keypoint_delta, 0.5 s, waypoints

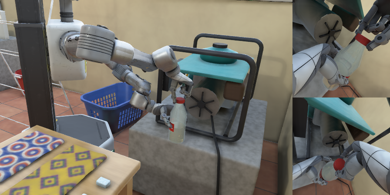R 173 422 1026, -1 100 -1, 92 2 40, 24, tips 14 21 134, 20 74 135, 7 49 68, -11 47 60. L 172 538 1021, 47 37 -80, -86 0 -50, 67, tips 11 -7 134, 25 -89 135, 7 -91 135, -11 -92 131. Camera 631, 2 38 93, 100 -4 0

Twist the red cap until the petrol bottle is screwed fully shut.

R499504499514501522491500478t495538487i501465486m500500500r500500500 L500500500514500508488501493t502462494i498521497m500511498r500505500
